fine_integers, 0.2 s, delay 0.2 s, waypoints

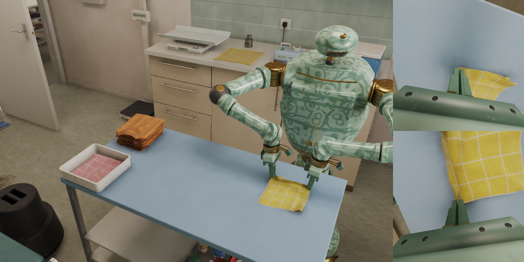R 406 -106 31, 6 16 -99, 100 2 7, 3. L 406 58 27, 7 -10 -99, 100 2 6, 2. Base. Camera 1611 196 1001, -74 -42 -52, -49 87 -2
40564,-10564,3068,-21367,-21980,-2400,254,40644,5844,2719,21168,21562,-418,227,0,0,0

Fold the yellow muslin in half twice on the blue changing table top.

39398,-10526,2468,-21325,-21908,-2337,0,39479,5882,2119,21215,21611,-542,0,1,-44,1
